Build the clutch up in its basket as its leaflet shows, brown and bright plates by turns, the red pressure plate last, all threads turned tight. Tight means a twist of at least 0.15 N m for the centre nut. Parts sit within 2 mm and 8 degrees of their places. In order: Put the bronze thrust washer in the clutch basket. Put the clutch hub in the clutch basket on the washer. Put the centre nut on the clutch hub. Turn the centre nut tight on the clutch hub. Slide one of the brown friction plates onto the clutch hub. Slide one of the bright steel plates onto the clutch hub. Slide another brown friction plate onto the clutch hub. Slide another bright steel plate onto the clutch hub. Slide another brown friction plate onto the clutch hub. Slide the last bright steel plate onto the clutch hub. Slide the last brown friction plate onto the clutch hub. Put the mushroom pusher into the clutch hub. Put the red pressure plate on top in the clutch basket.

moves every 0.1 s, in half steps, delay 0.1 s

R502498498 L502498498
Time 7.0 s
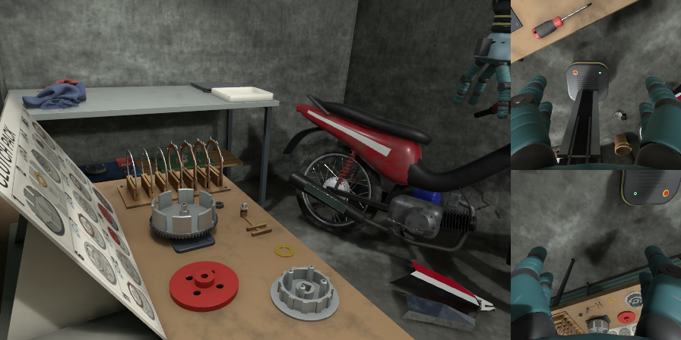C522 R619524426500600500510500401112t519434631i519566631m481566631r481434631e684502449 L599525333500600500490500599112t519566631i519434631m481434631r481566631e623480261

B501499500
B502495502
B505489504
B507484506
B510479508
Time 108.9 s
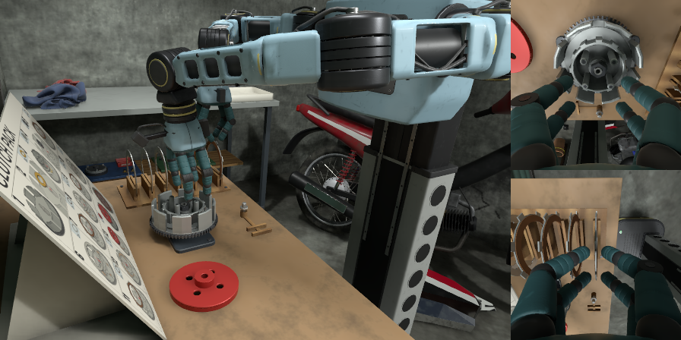C522 R479562470500600500587500549010t519487631i519513631m481513631r481487631e488497545 L474565408509599505447500585080t518549632i519453633m481453632r481546632e535499367

R504518499t500506500i500495500m500495500r500505500 L495420479514436510500t500515499i500481499m500481499r500520499
Rt500506500i500494500m500495500r500506500 L496428484531438502500t500507499r500510499
Rt500505500i500495500m500495500r500505500 L499436492544444495500i500495499
Rt500504498i500493497m500494497r500506497 L500446498553452492500
Rt500513493i500480489m500480489r500520489 L500450502559458491500
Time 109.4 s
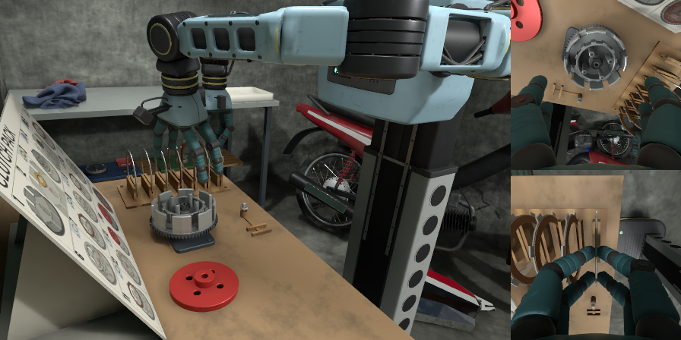C522 R479564470500600500587500549000t519493632i519509632m481508632r481493632e488498545 L473552406502597525419487557112t518566631i519434631m481434631r481566631e540496357

Rt500521487i500468478m500469479r500531479 L501454504564460493500
Rt500523485i500466475m500467476r500534475 L503456504566462492500
Rm500467476r500533475 L505456505566462492500
R504492499 L505458505564464493500
R502460498r500532476 L505470503547472493500
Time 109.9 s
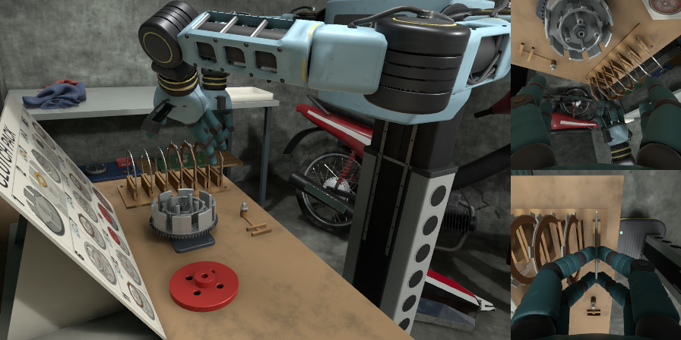C522 R479564470500600500587500549000t519495630i519507631m481507631r481494631e488498545 L473542409494576565406473523112t518566631i519434631m481434631r481566631e548504348

R503422495i500466475 L502482502
R510394484
R521386466
R534398440498496502500
R540414415494490503500e446462425
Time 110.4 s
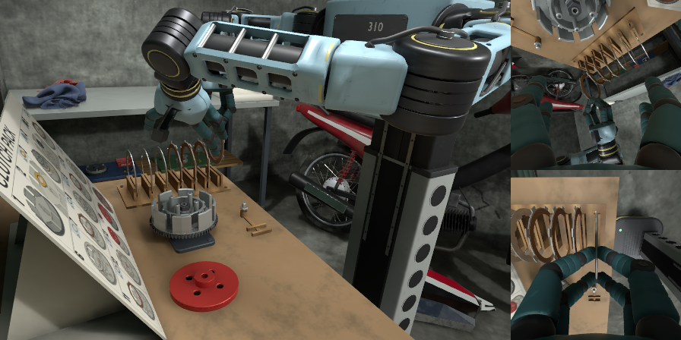C522 R482546465499600499587501550000t519495630i519507631m481507631r481494631e486494543 L472541409492570570405473516112t518566631i519434631m481434631r481566631e550506347

R532436406487478508500
R519456410477464511500
R503472423470454515500
R490484435464446517500 L504498501
R481492442460442518500
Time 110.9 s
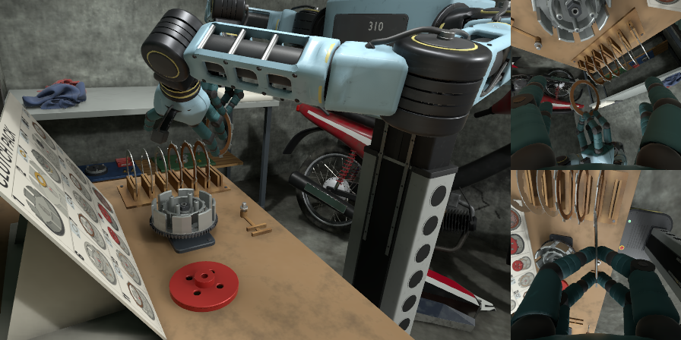C522 R484539450494599486574514566000t519495630i519507631m481507631r481494631e480490534 L473541409492570571405473516112t518566631i519434631m481434631r481566631e550506347

R476498447459440520500
R472502450459440520500t500521487i500466474
R471502452459440520500
R471502452459440522500
R469502452457440523500
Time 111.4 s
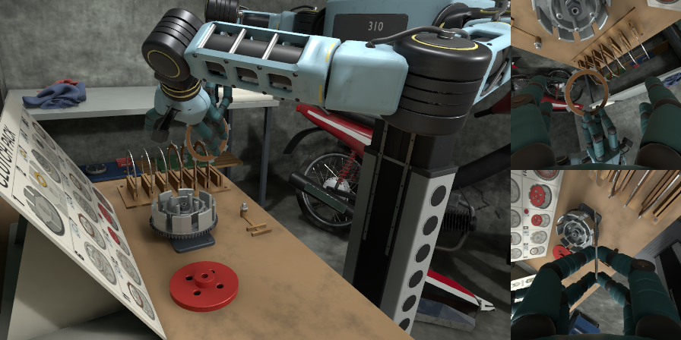C522 R478539438494589456537543582000t519494630i519507631m481507631r481494631e483494539 L473541409492570571405473516112t518566631i519434631m481434631r481566631e550506347

R469502452457440523500
R467502452457440521500
R467502452459442522500
R469502454461444520500
R477502465470460517500
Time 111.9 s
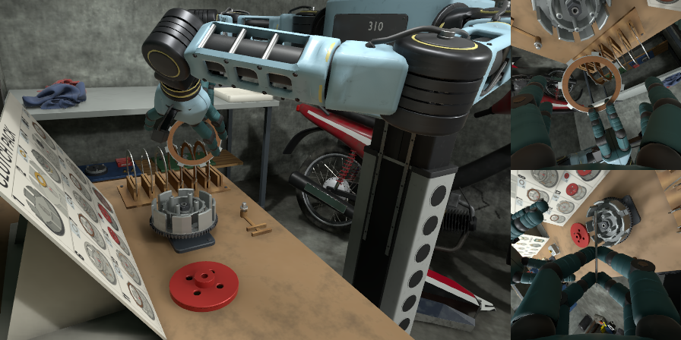C522 R473539430504576436502564576000t519494630i519507631m481507631r481494631e484497540 L473541409492570570405473516112t518566631i519434631m481434631r481566631e550506347

hold
R495500491489490506500
hold
hold
hold
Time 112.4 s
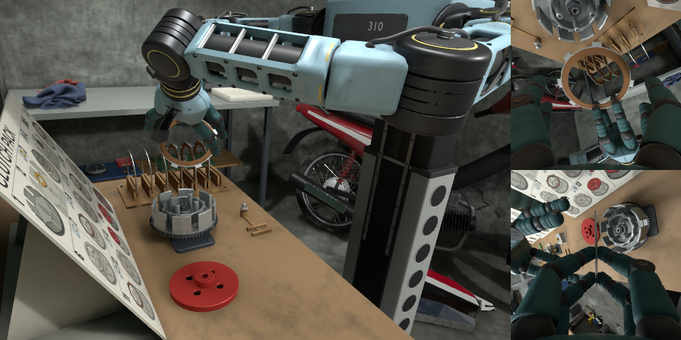C522 R471539427508571430491571570000t519494630i519507631m481507631r481494631e484499540 L473541409492570570405473516112t518566631i519434631m481434631r481566631e550506347

hold
L501514520496500503500
L499530536494502503500
L499540549
L499540545
L501528532
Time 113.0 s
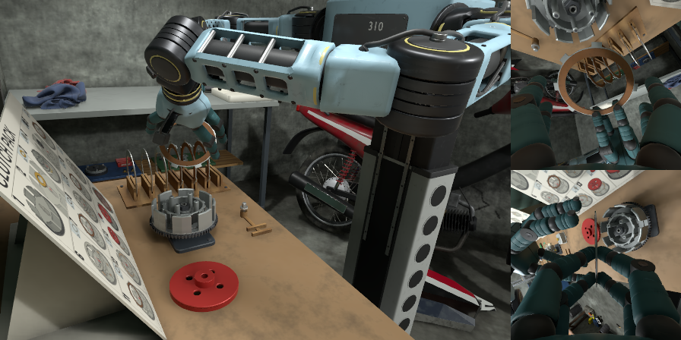C522 R471539427508570429491571570000t519494630i519507631m481507631r481494631e484499540 L472546415492572569405473517112t518566631i519434631m481434631r481566631e548508349

hold
hold
L504502501t500494500i500506500m500506500r500494500
Lt500488500i500512500m500512500r500488500
Lt500489500i500512500r500489500
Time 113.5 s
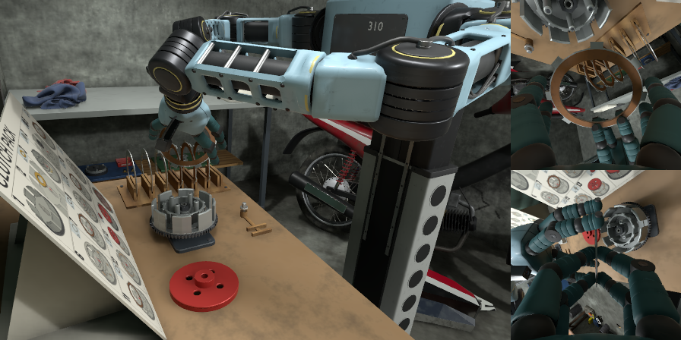C522 R471539427508570429491571570000t519494630i519507631m481507631r481494630e484499540 L472548417492572569405473517104t518560632i519440631m481440632r481561632e548509350

Lt500500501i500502501m500501501r500498501
Lt500496502i500508503m500508503r500493503
Lt500489503i500517504m500518504r500483504
Lt500487502i500520503m500520503r500480503
Li500519503r500481503
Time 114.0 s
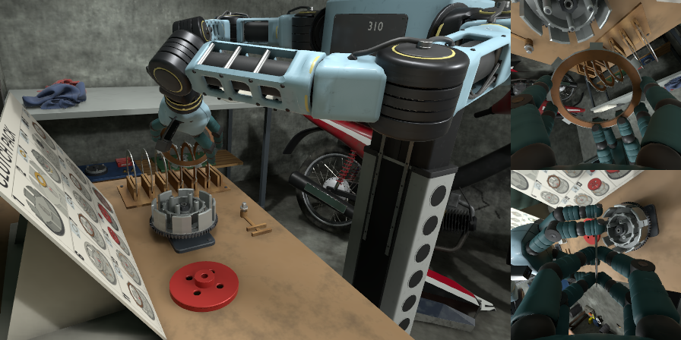C522 R471539427508570429491571570000t519493631i519508631m481509631r481493631e484499540 L472548417492572569405473517099t519557632i519442632m481443633r481557632e548509350

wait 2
Rt500511495i500481489m500481490r500518490
Rt500499500i500499500m500501500r500501500
Rt500498500i500502500m500502500r500498500
Rt500496500i500504500m500504500r500496500
Rt500495500i500505500m500505500r500494500
Rt500495501i500505500m500505500r500494500
Rt500497500i500503500m500503500r500496500
Rt500498500m500501500 L502498500
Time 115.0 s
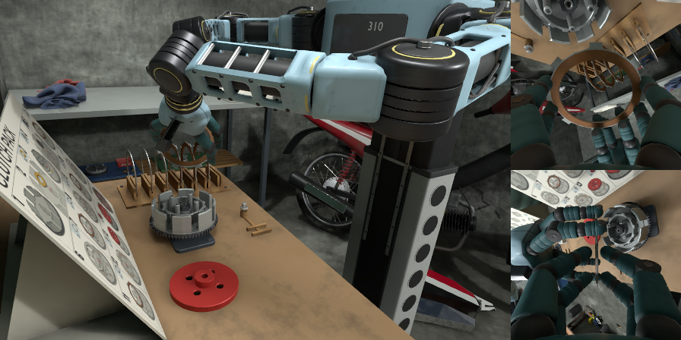C522 R471539427508570429491571570011t519486631i519514631m481514631r481486631e484499540 L472548417492572569405473517099t519557632i519442632m481443633r481557633e548509350

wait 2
R502488512502502500500
R497466535504504499500
R491460550509514495500 L503506495492500499500
R484474555519528491500 L503516491475500498500
R479496548530542485500 L502528488461500496500
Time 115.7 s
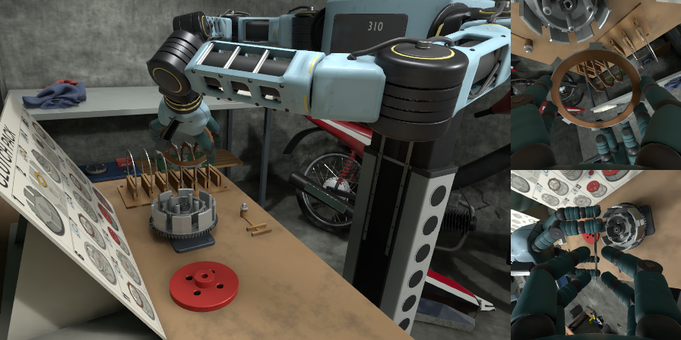C522 R469535433506573432497569573012t519486631i519514631m481514631r481486631e487497544 L472549417492574566405474518099t519557632i519442632m481443633r481557633e547508350

R471514539536552483500 L500536484453500495500
R468524531539558480500 L499540482449498496500
R468528529539560480500 L499542480447498494500
R470530527542560482500 L499540482445498494500
R470530529542560482500 L499540482445500494500
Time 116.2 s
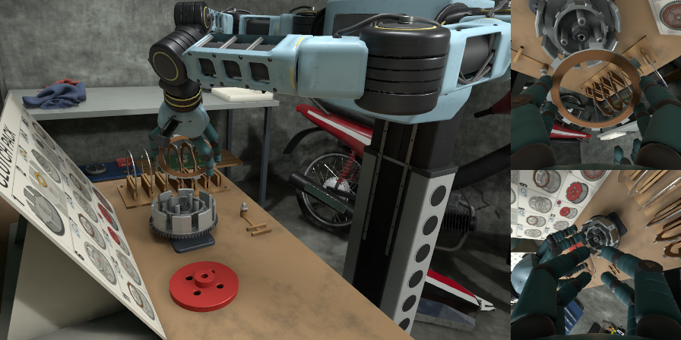C522 R463539439496586449529550582012t519486631i519514631m481514631r481486631e484496541 L471556413495590542404483524099t519557632i519442632m481443633r481557633e542501355

R468532529542560482500 L502540484447500494500
R466536529542560482500 L499542482447500494500
R464540532542560482500 L500544484451498495500
R463546534542560482500e470486448 L500550486459500496500e478494544
R459554536540560482500 L503546491471500498500
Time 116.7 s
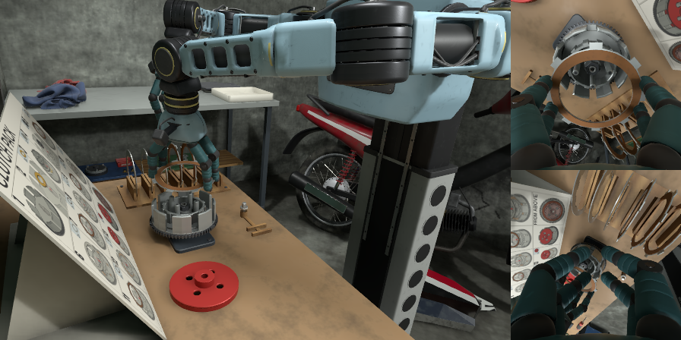C522 R456547446494598479568520571012t519486631i519514631m481514631r481486631e479495532 L471566409499600507404497527099t519557632i519442632m481443633r481557633e536498365

R454560541540560482500
R459554536534550485500 L504514497
R473536524
R488518512514516496500
R499506504
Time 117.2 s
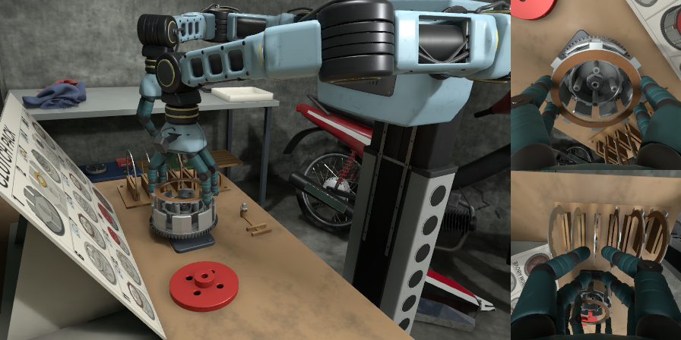C522 R449556453500600499587500550012t519486631i519514631m481514631r481486631e475495525 L471570408500600500404500528099t519557632i519442632m481443633r481557633e534498367

Lt499488503i501519503m501519503r501482503
Li501519503m501519503r501482503
Li501519503m501519503r501482503
R502510500 L502504500t499488502i501519503m501519503r501482503
R502530500498500500500 L502510500i501519503m501519503r501482503
